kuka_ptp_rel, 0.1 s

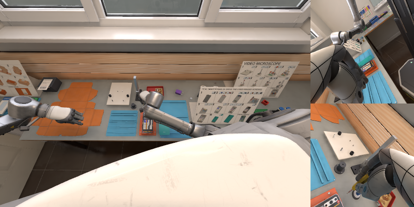R joints 9 17 -45 108 -6 -68 38, 525 -71 136, 5 1 -100, 96 26 5, 4, tips 17 42 133, 26 62 135, 7 62 134, -11 36 73. L joints 42 73 -79 87 -35 63 60, 452 302 240, -9 -29 -95, 30 91 -30, 0, tips 23 -48 87, 19 -50 134, 6 -47 80, -11 -44 71. Torso joints 919. Base. Head -18 60. Camera 118 -18 837, 47 -16 -87, -31 -95 0

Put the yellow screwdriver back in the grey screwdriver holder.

R: PTP_REL {A1 2.42, A2 0.02, A3 -0.77, A4 -1.85, A5 2.62, A6 1.92, A7 -2.30}
R: GRIP(0.0)
